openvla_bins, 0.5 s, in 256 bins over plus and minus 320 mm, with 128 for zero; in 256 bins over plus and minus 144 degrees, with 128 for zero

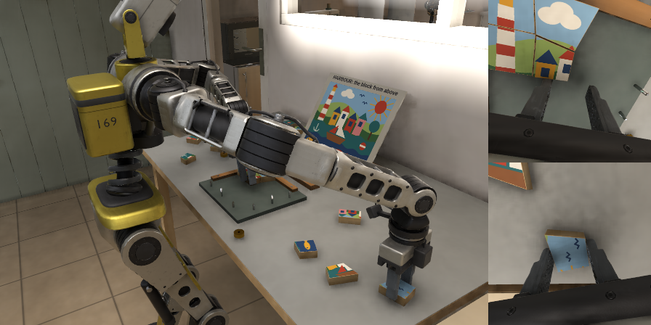R 311 248 803, 5 91 42, 75 -31 58, 44. L 12 50 1220, 15 96 24, 48 14 -87, 46. Base. Camera 601, -5 -91 -42

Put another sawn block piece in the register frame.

124 112 127 128 128 128 99 128 120 127 128 127 128 106 128 128 128
